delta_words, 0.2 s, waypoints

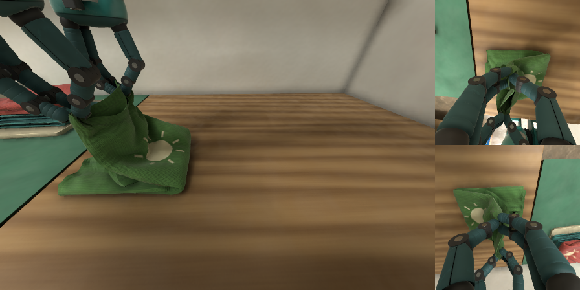R -195 66 173, -9 98 17, -100 -8 -6, 0, tips 0 -23 143, 12 -8 143, -12 -9 142. L -182 68 278, -6 100 2, 100 6 5, 0, tips 0 11 145, 12 -2 147, -12 -2 146. Base. Head 0 36. Camera 206, 0 58 81, 100 0 0

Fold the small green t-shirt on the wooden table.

R left 16 down 24 tipaway 0t500502499i500499499m500500500 L left 16 down 23 tipaway 0t500474485i500523487m500519489 B500500500 E500500
